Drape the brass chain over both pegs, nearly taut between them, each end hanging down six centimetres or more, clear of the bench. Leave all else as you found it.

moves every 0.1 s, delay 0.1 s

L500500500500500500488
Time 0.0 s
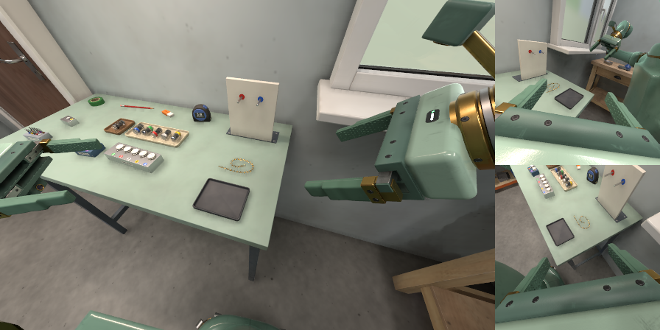C547 R532542292453573549560486579110e620538261 L433548295597507523523501403110e387593229

L503501502500500502500
L507502507499500505488
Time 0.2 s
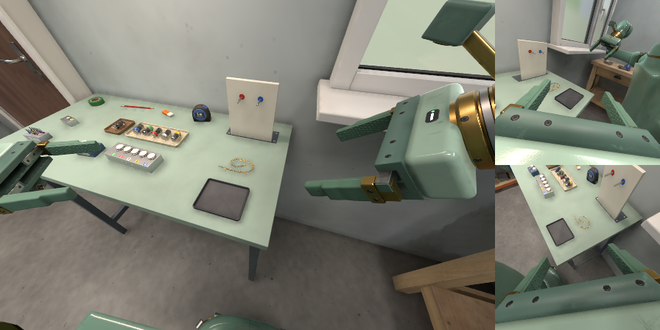C547 R532542292453573549560486579110e620538261 L433548296597508523523501403098e386593229

R500499499 L515505515498500508500
L524509523497501511488
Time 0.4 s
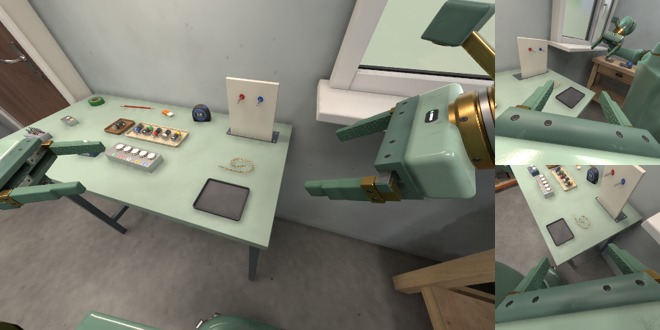C547 R532542292453573549560486579110e620538261 L435549298597511522522501403086e385592230

L530512529497501513500
L532514531497500514488
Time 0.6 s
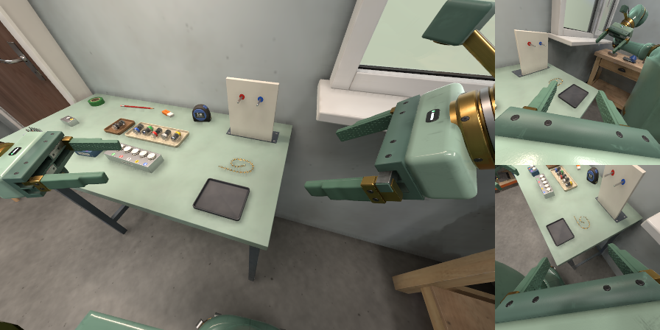C547 R532542292453573549560486579110e620538261 L441551303596520521521500402074e382589235

L533515531497500514500
L533516531497500514500
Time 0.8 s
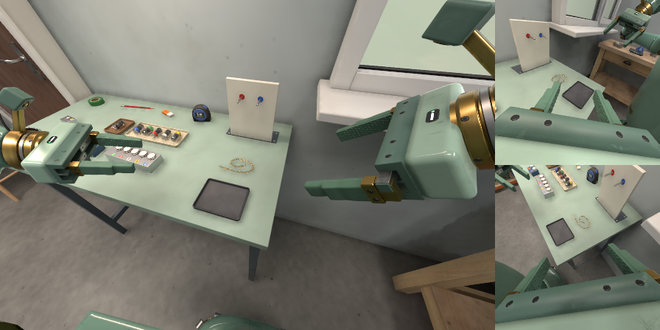C547 R532545295452573548559486580110e620541265 L448557312593531521522500402062e379586243

L533517531497500514500
L532518530498500514500e498470545
